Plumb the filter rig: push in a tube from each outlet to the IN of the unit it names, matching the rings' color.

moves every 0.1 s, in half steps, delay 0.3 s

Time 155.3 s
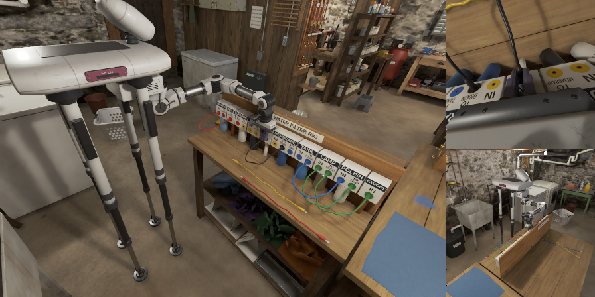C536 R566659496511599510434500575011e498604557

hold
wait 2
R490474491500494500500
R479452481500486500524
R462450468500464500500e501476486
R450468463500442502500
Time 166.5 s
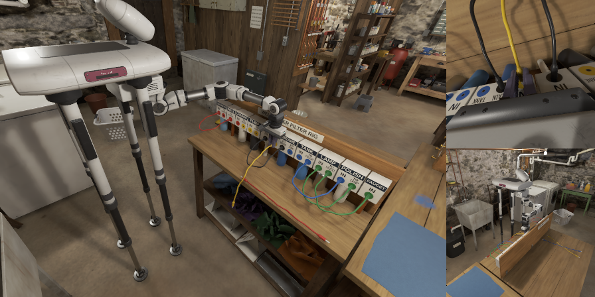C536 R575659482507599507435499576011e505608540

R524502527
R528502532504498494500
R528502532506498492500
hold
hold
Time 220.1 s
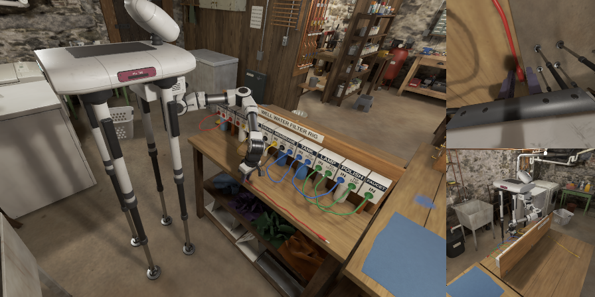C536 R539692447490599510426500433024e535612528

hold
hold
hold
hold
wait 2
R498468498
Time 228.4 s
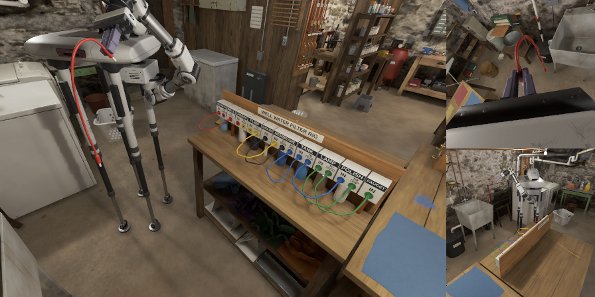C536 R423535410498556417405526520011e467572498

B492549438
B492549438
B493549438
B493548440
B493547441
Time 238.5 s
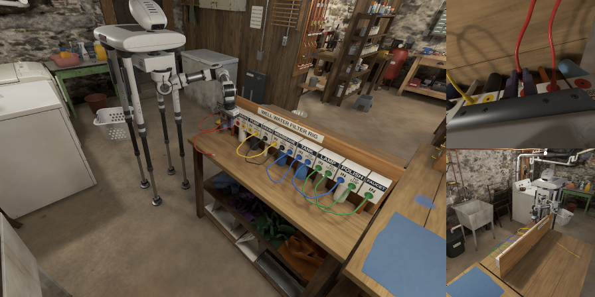C536 R521659529510599509433500575011e496603612

R500498498
hold
hold
hold
hold
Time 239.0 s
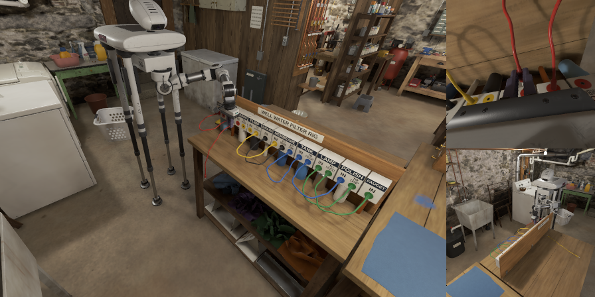C536 R521659528510599509433500575011e496603612

hold
hold
hold
hold
hold
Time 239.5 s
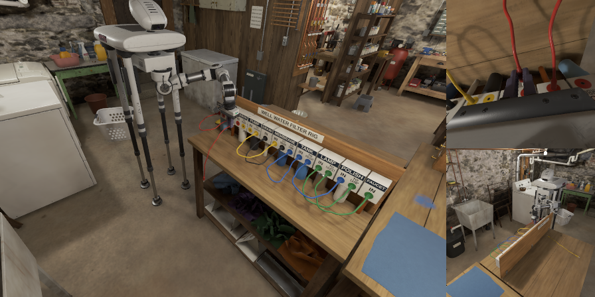C536 R521659528510599509433500575011e496603611

hold
hold
R508502508498500502500
R515502515496500506500
R521502519494502508500
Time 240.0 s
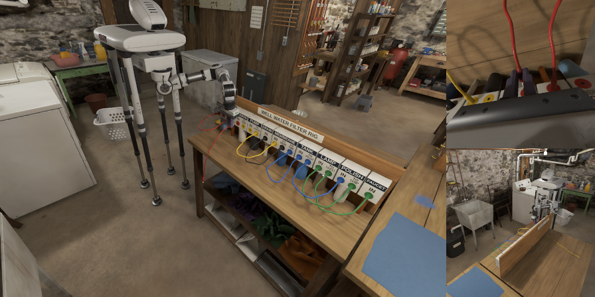C536 R521659528510599509433500575011e496603611

R519502517494502506500
R515502515
R511500511
R510498509
R511500511
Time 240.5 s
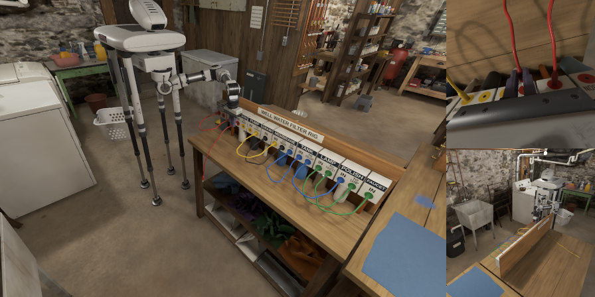C536 R525660532506600505434500575011e495605615

R513500513
R513500513
R510500509
hold
hold
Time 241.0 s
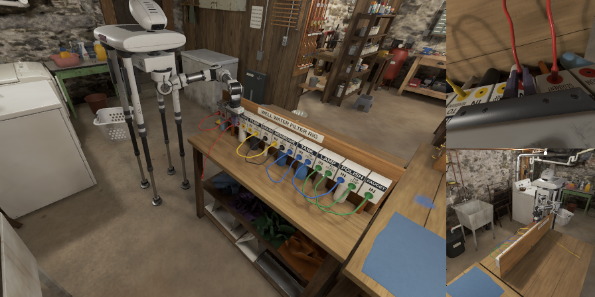C536 R527660534506600505434500575011e495605617

R511500511
R515500515
R519502517504498496500
R517502517
R521502521504498494500
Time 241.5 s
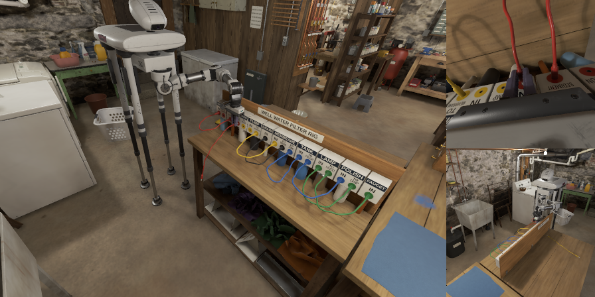C536 R528659535506600505434500576011e495606618

R525502523504498494500
R527502526
R530502530
hold
hold
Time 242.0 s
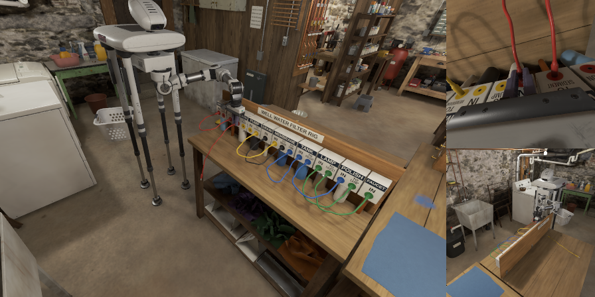C536 R528660536506600505435500576011e494606618

hold
R519502519
R513500513504498496500
R506500504502498498500
R498500498500498500500
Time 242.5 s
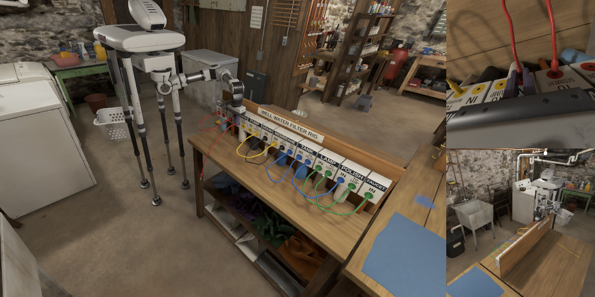C536 R529660536506600504435500576011e494606619

R498500498
hold
hold
R502500500500498500513
R504500502
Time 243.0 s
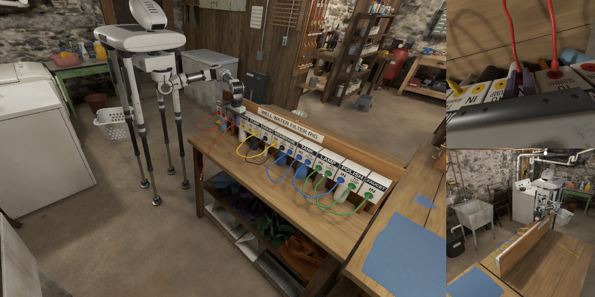C536 R529660536506600505434500575011e495606619

hold
hold
hold
hold
hold
hold
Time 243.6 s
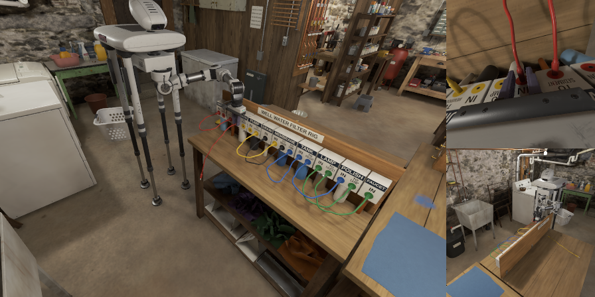C536 R530660536506600505434500575023e494606618

R487474489500496502500
R469450474498490504524
R445448451492470508500
R426468436485450511500
R416486425481438513500
R412494421479434513500
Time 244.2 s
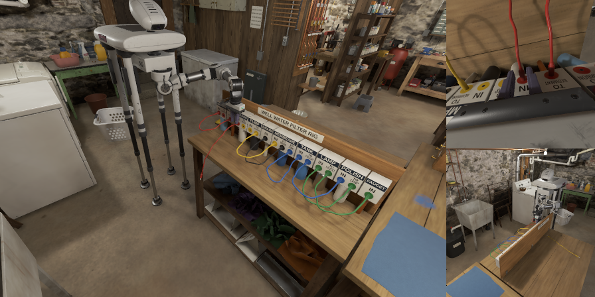C536 R526653533504600504430500571024e494603617

R412498421477432511500
R414498419475430509500
R416498419474430507500e505500482
R418498421474430503500
R420498421474432499500
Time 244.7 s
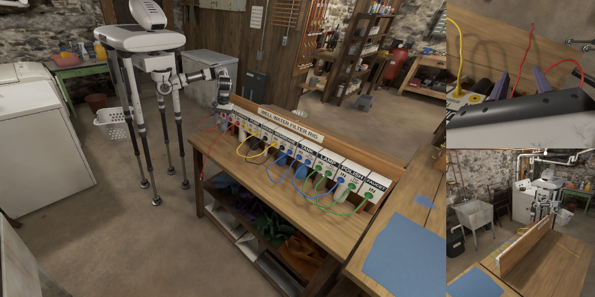C536 R507650516497599488405501530048e496602612

R420498421476432497500
R422500423476430493500
R426502428478430491500e495454404
R434510434479430487500e501488384
R441520443481430485500e496500368
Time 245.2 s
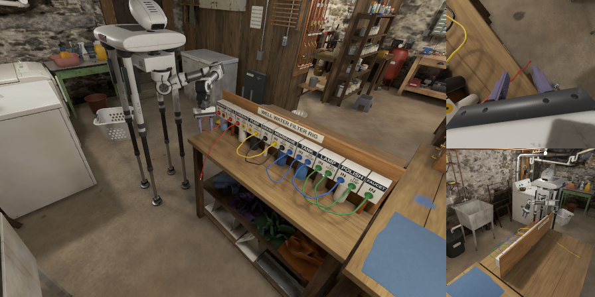C536 R484650494513594467406501465048e496597604

R453534453481430483500
R462546464485430481500
R475562477487430479500
R485576487491430477500
R494592500493430476500e453542371
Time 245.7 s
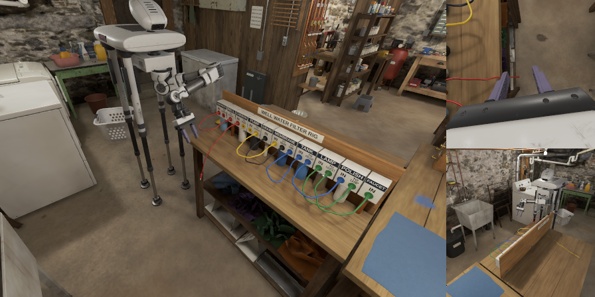C536 R469655479546583469443501418048e495591574

R498600506495430476500e447554379
R501608512499430474500e436552384
R501610516503432476500e428554392
R501608516507432476500e423558401
R499606516507432476500e431586418
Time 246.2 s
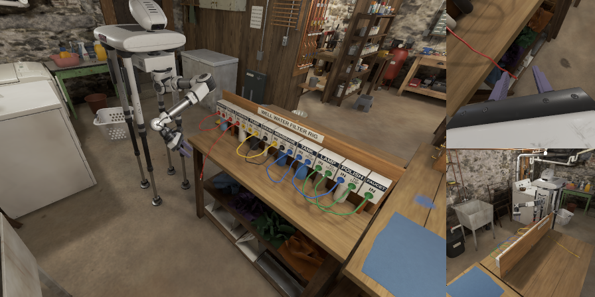C536 R467676477572570500500500400048e483599540

R499604516509438478500
R503604518509448484500
R509596519507464490500
R513588517504478494500
R515574517502488498500
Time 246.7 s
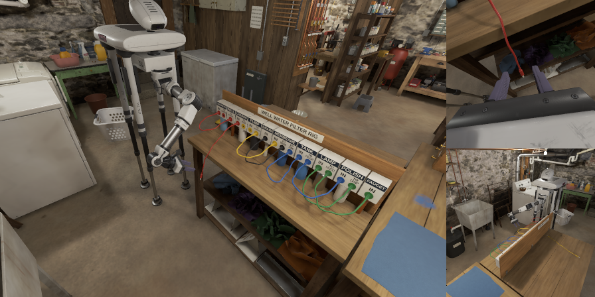C536 R467701481572554543550501414048e466618518

R515560515
R510534509
R504514502
hold
hold
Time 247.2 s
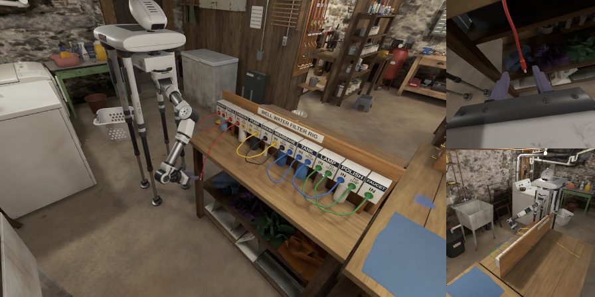C536 R470722485565549559567501426048e460636515

hold
R516506507498500498486
R531512516498498496500
R537516522
R533518522
R527518522
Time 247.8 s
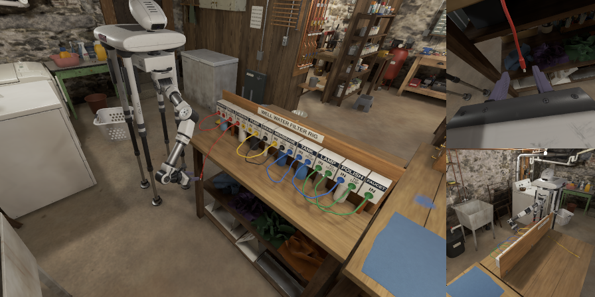C536 R470723485565549558566501425048e461637516

R521516517
R511508511
R506502504
hold
R500500500500500500466
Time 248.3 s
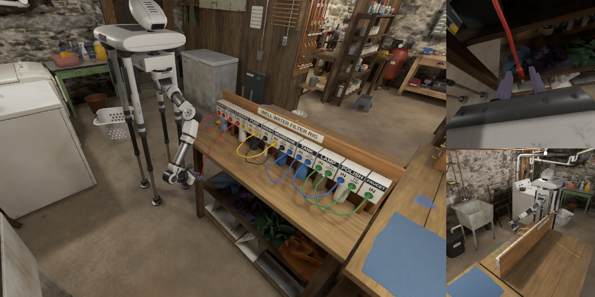C536 R479728491565548558567499426034e465639519

hold
hold
hold
hold
hold
hold
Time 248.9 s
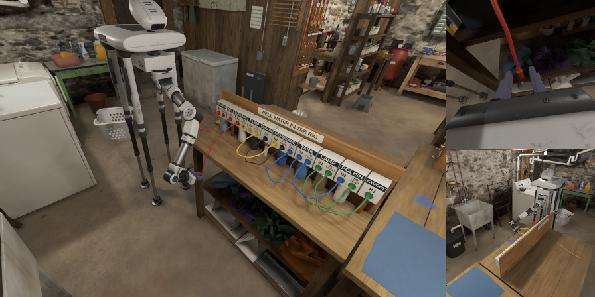C536 R479728492565548558567499426028e465639519

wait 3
R492470492500502500500
R483438483498506500500
R481406477496516506500
R485394477493530510500
R495386480489544515500
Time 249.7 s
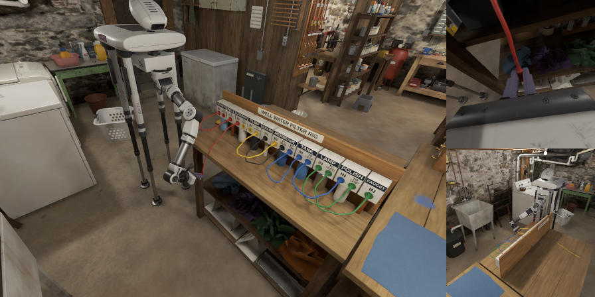C536 R479727491566548558567499425011e466638519

R499386484489556521500
R501386486491562526500
R499388486493566526500e547378591
R497388486495566526500e556412611
R495388488499566526500e567454630
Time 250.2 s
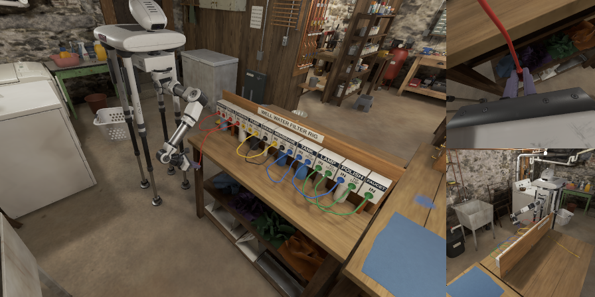C536 R476700486574559533542499409011e474611525

R495386488500564528500e568486640
R497384490503564526500e560506640
R496386494507566526500e543500631
R496392502509568525500
R497406516513568525500
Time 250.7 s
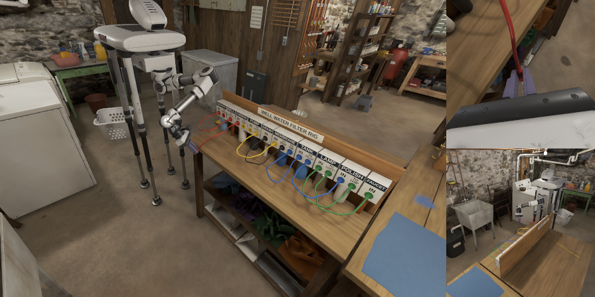C536 R475675483567574494491500400011e489592554

R500420532517566523500
R503438550519566521500
R506452568521568517500
R511470589523568515500e507540593
R514484603525568513500e503546588
